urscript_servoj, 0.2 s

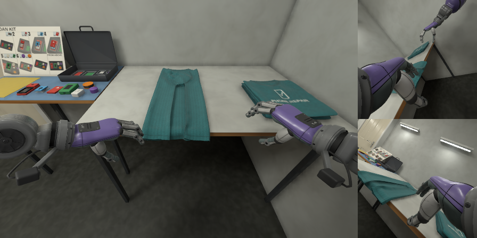R joints -5 86 26 134 12 -19 70, 507 -233 98, 55 27 -79, 72 32 61, 70, tips 15 4 125, 21 89 125, 4 89 125, -13 90 121. L joints 91 79 -65 128 98 -29 -22, 456 146 61, 21 -32 -92, -48 79 -38, 70, tips 15 -4 125, 21 -90 125, 4 -89 125, -12 -90 122. Torso joints 292. Base. Head 0 40. Camera 206 0 383, 77 0 -64, 0 -100 0
servoj([-0.0867, 1.4996, 0.4479, 2.3445, 0.2056, -0.3337, 1.2293]) # right
rq_move(69) # right
set_thumb([0.015, 0.004, 0.125]) # right
set_index([0.021, 0.089, 0.125]) # right
set_middle([0.004, 0.089, 0.125]) # right
set_ring([-0.013, 0.090, 0.121]) # right
servoj([1.5873, 1.3794, -1.1368, 2.2384, 1.7169, -0.5111, -0.3867]) # left
rq_move(69) # left
set_thumb([0.015, -0.004, 0.125]) # left
set_index([0.021, -0.090, 0.125]) # left
set_middle([0.004, -0.089, 0.125]) # left
set_ring([-0.012, -0.090, 0.122]) # left
set_torso([0.292])
set_base([0.000, 0.000, 0.0000])
set_head([-0.0011, 0.6980])

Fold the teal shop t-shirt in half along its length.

servoj([0.1707, 1.4723, 0.0896, 2.3688, -0.3178, -0.3579, 1.6593]) # right
set_thumb([0.015, 0.004, 0.124]) # right
set_middle([0.004, 0.089, 0.126]) # right
servoj([1.4917, 1.4279, -1.1657, 2.2590, 1.6999, -0.2625, -0.4322]) # left
set_thumb([0.015, -0.004, 0.124]) # left
set_index([0.021, -0.089, 0.126]) # left
